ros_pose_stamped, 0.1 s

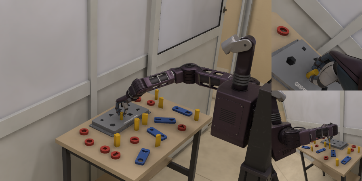R 616 35 61, -1 -1 -100, 100 0 -1, 13, tips 13 25 104, 21 51 105, 6 51 105, -9 35 47, -18 35 43. Base. Camera -451 1395 1051, 53 -72 -44, -79 -61 5
pose: {position: {x: 0.6156, y: 0.0351, z: 0.0614}, orientation: {x: -0.706, y: -0.709, z: 0.008, w: 0.000}}
gripper: {position: 0.0134}
thumb: {thumb_x: 0.0127, thumb_y: 0.0248, thumb_z: 0.1043}
index: {index_x: 0.0206, index_y: 0.0508, index_z: 0.1054}
middle: {middle_x: 0.0055, middle_y: 0.0509, middle_z: 0.1054}
ring: {ring_x: -0.0086, ring_y: 0.0347, ring_z: 0.0471}
little: {little_x: -0.0183, little_y: 0.0346, little_z: 0.0427}
base: {forward: 0.0000, left: 0.0000, turn_left: 0.000}

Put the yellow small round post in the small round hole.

pose: {position: {x: 0.6161, y: 0.0343, z: 0.0720}, orientation: {x: -0.706, y: -0.708, z: 0.008, w: 0.000}}
gripper: {position: 0.0268}
thumb: {thumb_x: 0.0127, thumb_y: 0.0198, thumb_z: 0.1044}
index: {index_x: 0.0206, index_y: 0.0584, index_z: 0.1054}
middle: {middle_x: 0.0055, middle_y: 0.0590, middle_z: 0.1054}
ring: {ring_x: -0.0086, ring_y: 0.0343, ring_z: 0.0501}
little: {little_x: -0.0183, little_y: 0.0341, little_z: 0.0452}
base: {forward: 0.0001, left: 0.0000, turn_left: 0.000}
